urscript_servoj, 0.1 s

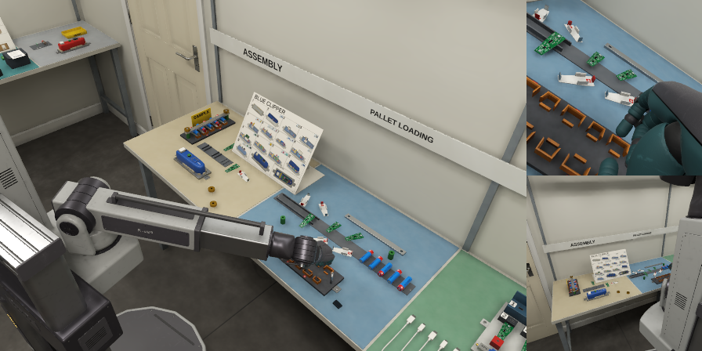R joints 63 83 176 37 -69 -60, 464 -553 906, 3 15 -99, 99 -16 0, 10, tips 18 28 104, 17 69 105, 7 36 87, -9 31 79, -18 32 70. Torso joints 682. Base. Camera -368 -969 2065, 61 46 -65, 59 -80 -1
servoj([1.0969, 1.4479, 0.176, 0.6393, -1.2082, -1.0420])
rq_move(227)
set_thumb([0.018, 0.028, 0.104])
set_index([0.017, 0.069, 0.105])
set_middle([0.007, 0.036, 0.087])
set_ring([-0.009, 0.031, 0.079])
set_little([-0.018, 0.032, 0.070])
set_torso([0.682])
set_base([0.000, 0.000, 0.0000])

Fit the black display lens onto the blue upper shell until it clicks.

servoj([1.1663, 1.4426, 0.213, 0.6418, -1.2039, -1.0453])
set_ring([-0.009, 0.031, 0.077])
set_little([-0.018, 0.033, 0.071])
set_base([0.000, 0.000, 0.0001])
